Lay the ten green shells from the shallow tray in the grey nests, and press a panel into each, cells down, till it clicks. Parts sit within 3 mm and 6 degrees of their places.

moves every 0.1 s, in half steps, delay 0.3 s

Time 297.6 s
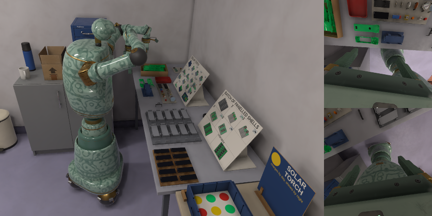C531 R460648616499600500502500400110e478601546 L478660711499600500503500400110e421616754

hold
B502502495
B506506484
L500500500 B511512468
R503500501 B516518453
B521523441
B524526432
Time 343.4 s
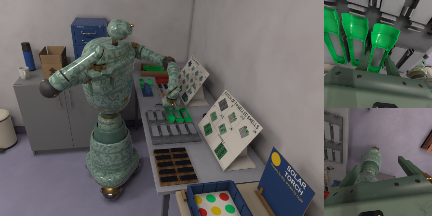C531 R431649532501600500424501435110e376632504 L526715591495597525402500481041e524644648

L498506501
hold
hold
hold
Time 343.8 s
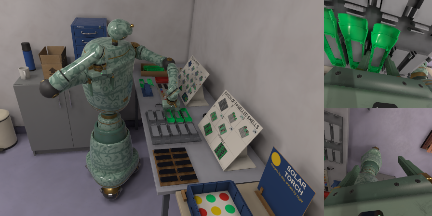C531 R431649532501600500424501435110e376632504 L526718591495597525402500481041e523646648

hold
L500500500500500500510
L501500502500500500507
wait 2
L499492498
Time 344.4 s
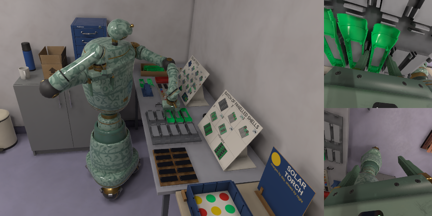C531 R431649532501600500424501435110e376632504 L526719591495597525402500481051e523646648

L500482496
L501466491
L502452488
L502436495500498500500
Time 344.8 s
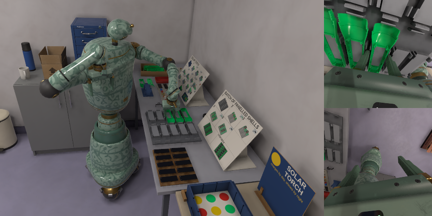C531 R431649532501600500424501435110e376632504 L527718591495597525402500481048e523646648

L503422507499496498500
L503432544500488496500
L505458594500480496500
L502484629500476496500
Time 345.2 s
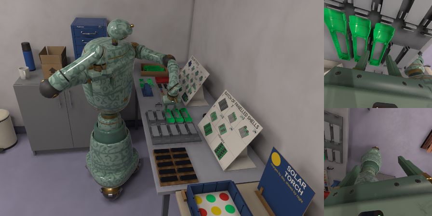C531 R431649532501600500424501435110e376632504 L527707590495597524402500480048e523640647

L501496643500474494500
L499498642500472494500
L496500640500472496500
L494500641500474496500
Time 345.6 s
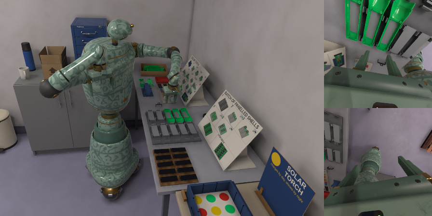C531 R431649532501600500424501435110e375632504 L528699609496597523406504467048e531630664

L493502644500474496500
L493502644500472496500
L491500643500472496500
L488500642500474496500
